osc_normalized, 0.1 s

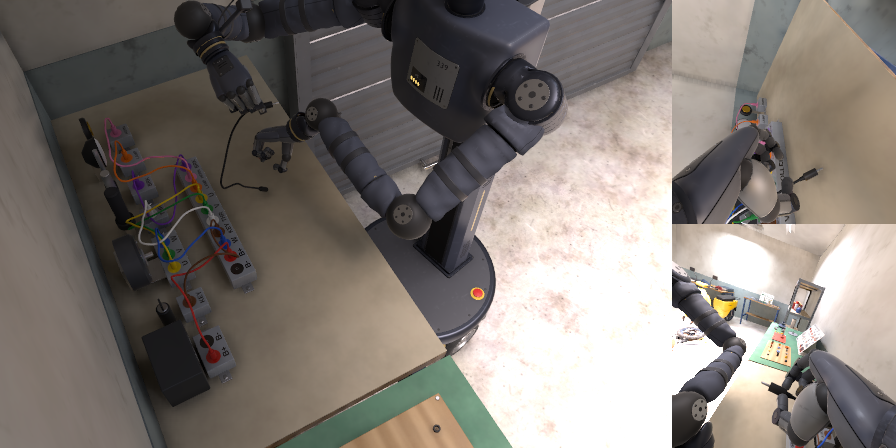R 457 -150 348, -23 43 -87, 34 88 34, 1, tips 18 35 106, 18 56 108, 7 45 62, -10 43 56, -22 43 50. L 423 -221 85, 52 10 -85, -18 98 1, 16, tips 18 -25 107, 17 -68 108, 6 -44 75, -10 -40 66, -21 -39 59. Base. Camera 917 617 1214, -37 -43 -82, -76 65 0

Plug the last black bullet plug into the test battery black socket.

[0.000, 0.000, 0.000, 0.000, 0.000, 0.000, 1.00, 0.000, 0.000, 0.000, 0.000, 0.000, 0.000, 0.000, 0.000, 0.000, 0.000, 0.000, 0.000, 0.000, 0.000, 0.000, 0.038, 0.006, -0.078, -0.001, -0.006, 0.001, 0.67, 0.000, 0.000, 0.000, 0.000, 0.000, 0.000, 0.000, 0.000, 0.000, 0.000, 0.000, 0.000, 0.000, 0.000, 0.000, 0.000, 0.000, 0.000]
